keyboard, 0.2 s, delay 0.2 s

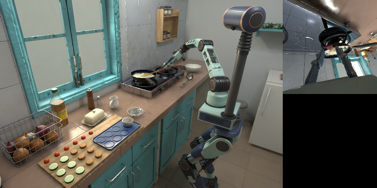R 244 522 1788, -70 71 -10, 13 -1 -99, 45. Base. Camera 750, 0 42 91, 100 0 0

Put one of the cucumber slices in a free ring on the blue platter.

> d1 r6 s42 i1 q1 l5 z40
